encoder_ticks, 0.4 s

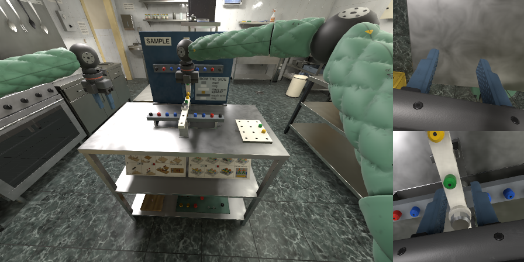R joints 115 17 -109 84 -65 82 -117, 837 56 152, 0 0 -100, -3 -100 0, 32. L joints 107 67 -94 106 99 -99 -149, 724 442 142, 0 0 -100, -14 -99 0, 50. Torso joints 538. Camera 150 6 431, 80 0 -61, 1 -100 0
3359,2241,804,3000,1306,2977,712,32,3262,2805,975,3252,3173,926,358,50,538

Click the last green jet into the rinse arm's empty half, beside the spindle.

3389,2334,788,3083,1304,2978,696,32,3262,2804,976,3251,3174,926,357,50,537
